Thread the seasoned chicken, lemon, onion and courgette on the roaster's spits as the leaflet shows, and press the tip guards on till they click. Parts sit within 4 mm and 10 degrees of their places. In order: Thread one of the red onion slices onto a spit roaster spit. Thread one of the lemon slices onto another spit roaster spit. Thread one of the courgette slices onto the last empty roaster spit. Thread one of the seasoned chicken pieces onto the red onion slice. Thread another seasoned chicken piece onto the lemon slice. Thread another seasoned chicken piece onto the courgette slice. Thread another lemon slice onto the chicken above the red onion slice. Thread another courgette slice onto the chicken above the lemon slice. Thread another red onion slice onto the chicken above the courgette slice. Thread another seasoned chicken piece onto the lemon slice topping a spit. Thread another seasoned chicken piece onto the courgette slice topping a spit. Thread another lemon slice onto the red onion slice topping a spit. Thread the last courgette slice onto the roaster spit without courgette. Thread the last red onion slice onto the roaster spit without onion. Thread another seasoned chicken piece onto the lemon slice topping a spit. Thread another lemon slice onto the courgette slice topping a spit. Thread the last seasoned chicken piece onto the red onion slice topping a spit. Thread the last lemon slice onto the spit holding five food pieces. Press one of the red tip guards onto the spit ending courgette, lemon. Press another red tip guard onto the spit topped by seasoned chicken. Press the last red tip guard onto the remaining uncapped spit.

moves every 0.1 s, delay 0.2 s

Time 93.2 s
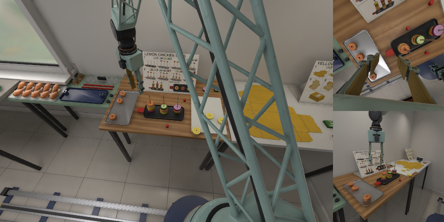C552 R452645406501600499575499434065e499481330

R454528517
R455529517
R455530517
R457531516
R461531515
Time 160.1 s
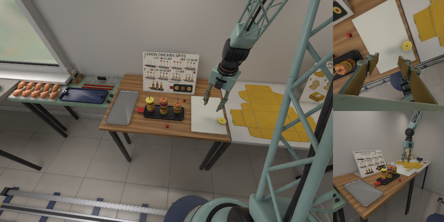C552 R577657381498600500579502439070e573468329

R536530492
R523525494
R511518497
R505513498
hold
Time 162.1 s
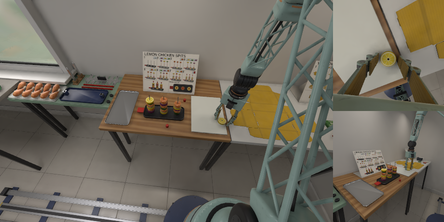C552 R596686377500600500579500439069e588488348

hold
hold
hold
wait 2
R498487501
R493474502
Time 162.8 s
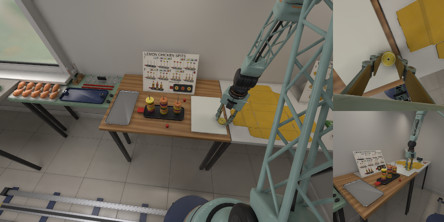C552 R596686377500600500579500439050e588488348

R480463504
R467462508
R458462510
R454464511
R453468511
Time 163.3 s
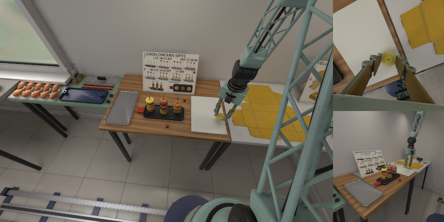C552 R589673379501600501579500439050e580477339

R452469511
R451470511
R451470512
R451471512
R450472511
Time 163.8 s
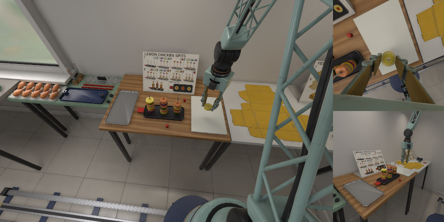C552 R564656385502600500579499439050e561467329

R449473512
R448475512
R447480513
R448487512
R459497509
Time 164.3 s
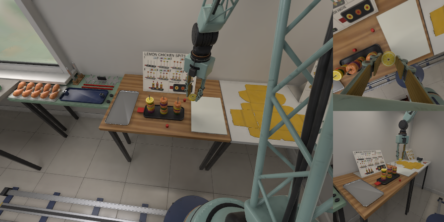C552 R538641390502600500579498439050e546461321

R472507506
R486511504
R494510502
R499506500
R500504500
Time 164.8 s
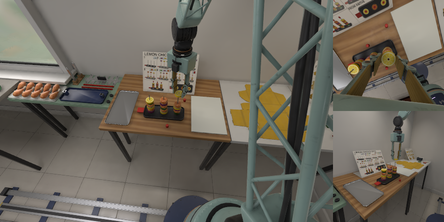C552 R520640394502600499579498439050e536464322

R500502500
hold
hold
R500505500
R499509500
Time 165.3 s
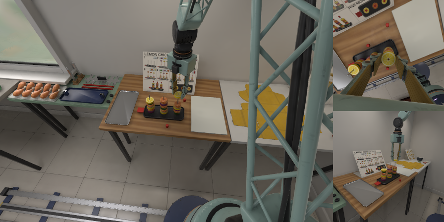C552 R520642394500600500579500439050e536464323

R499511500
R500510499
R500513500
R500517500
R500523500
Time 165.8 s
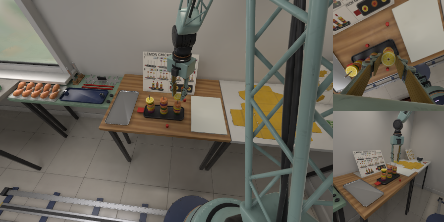C552 R520646394500600500579500439050e535466326

R500527500
R500524501
R500516500501500500520
R500507500
hold
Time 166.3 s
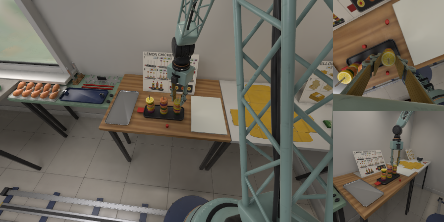C552 R520658394500600499579499439050e534473334

hold
hold
hold
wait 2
R500487500
R500473500500500500464
